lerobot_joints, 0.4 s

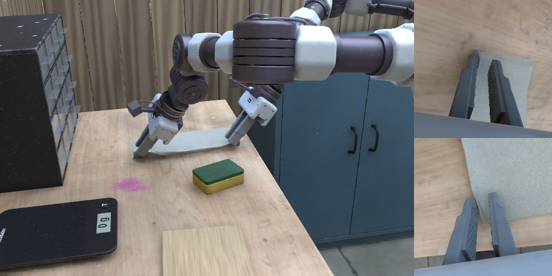R joints 101 -16 -106 88 -49 -21 144, 496 271 15, 42 47 -78, 74 -67 0, 16. L joints 107 58 -117 94 -53 -20 -10, 644 432 21, 58 16 -80, 64 -70 32, 16. Torso joints 651. Camera -44 1108 495, 53 -73 -42, -82 -57 -3
{"right_j1.pos": 101.1, "right_j2.pos": -15.7, "right_j3.pos": -106.3, "right_j4.pos": 88.2, "right_j5.pos": -48.6, "right_j6.pos": -21.4, "right_j7.pos": 144.0, "right_grip.pos": 16, "left_j1.pos": 106.7, "left_j2.pos": 57.7, "left_j3.pos": -116.7, "left_j4.pos": 93.5, "left_j5.pos": -52.7, "left_j6.pos": -20.4, "left_j7.pos": -10.0, "left_grip.pos": 15, "t1.pos": 651.2}

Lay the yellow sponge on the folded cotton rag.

{"right_j1.pos": 108.4, "right_j2.pos": -13.9, "right_j3.pos": -100.3, "right_j4.pos": 91.5, "right_j5.pos": -55.7, "right_j6.pos": -13.6, "right_j7.pos": 148.6, "right_grip.pos": 16, "left_j1.pos": 114.9, "left_j2.pos": 59.2, "left_j3.pos": -113.5, "left_j4.pos": 96.9, "left_j5.pos": -67.2, "left_j6.pos": -12.5, "left_j7.pos": -3.9, "left_grip.pos": 61, "t1.pos": 651.7}
